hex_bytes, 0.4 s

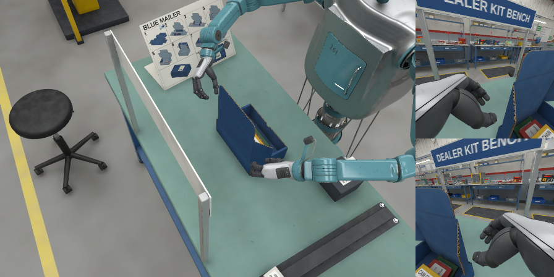R 15 953 855, 40 71 -58, -82 0 -57, 30, tips 15 24 125, 21 69 125, 4 70 125. L 182 953 547, -27 71 65, 92 0 39, 30, tips 15 -24 125, 21 -69 125, 4 -69 126. Base. Camera 1135, 0 83 56, 100 0 0

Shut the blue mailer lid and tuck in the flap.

90A7E98F68338047CBAF38008008008008008008008008008FE8698FD8318037CBB13800800800800800800800800800800800800
